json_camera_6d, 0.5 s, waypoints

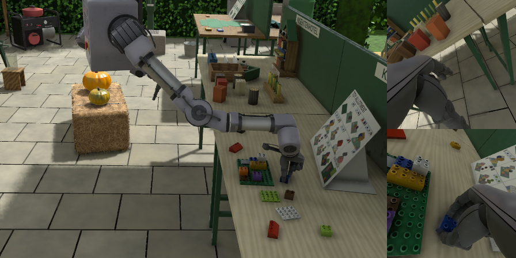R 348 178 1605, -4 91 40, 45 -35 83, 29, tips 15 24 124, 22 68 126, 5 67 126, -11 40 65, -27 38 59. L -161 -173 2335, -4 91 40, -95 9 -29, 96, tips 15 12 123, 26 -105 124, 5 -106 125, -16 -106 122, -40 -102 103. Base. Camera 819, 4 -91 -40
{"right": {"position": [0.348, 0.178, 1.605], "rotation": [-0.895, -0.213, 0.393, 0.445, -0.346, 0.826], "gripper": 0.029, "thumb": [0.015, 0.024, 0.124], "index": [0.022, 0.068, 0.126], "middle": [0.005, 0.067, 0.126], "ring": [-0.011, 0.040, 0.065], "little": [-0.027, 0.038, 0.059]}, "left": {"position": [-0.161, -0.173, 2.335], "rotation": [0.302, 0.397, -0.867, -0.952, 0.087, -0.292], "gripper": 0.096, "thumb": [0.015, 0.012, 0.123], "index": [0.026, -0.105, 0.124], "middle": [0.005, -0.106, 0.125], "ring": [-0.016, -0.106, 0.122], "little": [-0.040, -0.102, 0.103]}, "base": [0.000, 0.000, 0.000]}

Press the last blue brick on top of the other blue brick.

{"right": {"position": [0.348, 0.179, 1.605], "rotation": [-0.895, -0.213, 0.393, 0.445, -0.345, 0.827], "gripper": 0.011, "thumb": [0.019, 0.059, 0.111], "index": [0.021, 0.052, 0.120], "middle": [0.005, 0.051, 0.118], "ring": [-0.011, 0.040, 0.061], "little": [-0.027, 0.038, 0.056]}, "left": {"position": [-0.161, -0.172, 2.335], "rotation": [0.302, 0.397, -0.867, -0.953, 0.087, -0.292], "gripper": 0.096, "thumb": [0.015, 0.012, 0.123], "index": [0.026, -0.105, 0.124], "middle": [0.005, -0.106, 0.125], "ring": [-0.016, -0.106, 0.122], "little": [-0.040, -0.102, 0.103]}, "base": [0.000, 0.000, 0.000]}
